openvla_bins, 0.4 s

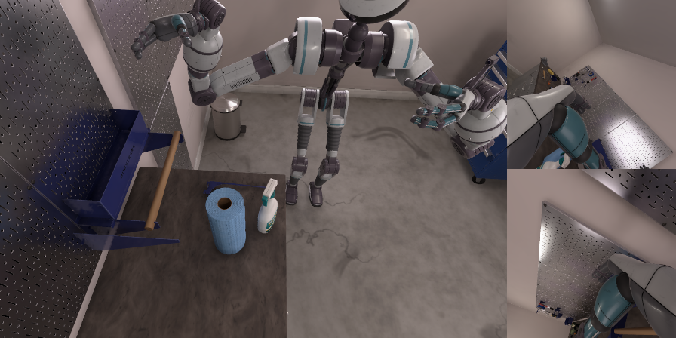R -251 -340 779, 5 79 -62, -99 11 6, 119, tips 21 -14 152, 30 130 154, 6 130 155. L 424 -185 742, -98 -18 5, 17 -74 65, 119, tips 21 13 152, 30 -130 154, 6 -130 154. Camera 1033, 1 -59 -81

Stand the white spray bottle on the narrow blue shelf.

128 134 133 130 128 128 255 128 128 128 128 128 128 128 128 128 128 135 134 130 128 128 255 128 128 128 128 128 128 128 128 128
